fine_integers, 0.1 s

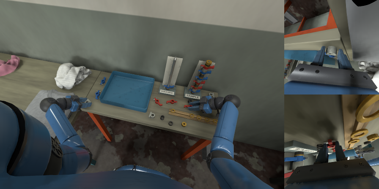R 582 -183 20, 13 69 -71, -98 18 0, 25. L 458 467 19, 61 -35 -71, 50 86 0, 42. Base. Camera 100 17 756, 56 13 -82, 23 -97 0
58212,-18306,2031,-15735,18908,6508,2506,45802,46670,1878,6188,22918,-2532,4194,0,0,0

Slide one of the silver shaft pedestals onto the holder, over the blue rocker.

58186,-18311,2079,-15733,18910,6507,2042,45794,46665,1910,6184,22923,-2532,2675,4,-2,-1
